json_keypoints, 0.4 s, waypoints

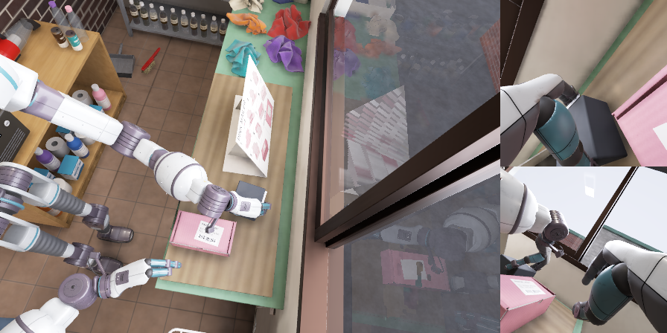R 568 -123 983, 74 27 -62, 58 23 78, 23, tips 21 28 153, 22 88 155, 9 55 93. L 777 156 893, -1 43 -90, -100 -2 0, 118, tips 18 13 150, 29 -129 154, 6 -123 155. Base. Camera 730 -200 1949, 3 44 -90, 98 15 11
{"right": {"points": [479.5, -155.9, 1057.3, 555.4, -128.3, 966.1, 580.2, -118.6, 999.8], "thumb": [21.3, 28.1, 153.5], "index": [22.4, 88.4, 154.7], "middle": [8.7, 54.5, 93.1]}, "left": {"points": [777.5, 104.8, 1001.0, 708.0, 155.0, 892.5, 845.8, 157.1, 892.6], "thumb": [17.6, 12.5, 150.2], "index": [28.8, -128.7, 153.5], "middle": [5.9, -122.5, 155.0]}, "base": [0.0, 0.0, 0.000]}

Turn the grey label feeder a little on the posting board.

{"right": {"points": [481.4, -156.0, 1057.0, 557.0, -128.3, 965.4, 582.0, -118.6, 999.1], "thumb": [21.4, 28.6, 153.5], "index": [22.5, 87.7, 154.7], "middle": [8.7, 54.6, 93.1]}, "left": {"points": [783.9, 98.6, 999.5, 710.1, 144.4, 891.4, 848.5, 157.5, 891.9], "thumb": [18.1, 15.5, 148.9], "index": [29.5, -131.1, 152.7], "middle": [5.9, -125.5, 155.0]}, "base": [-0.1, 0.1, 0.001]}
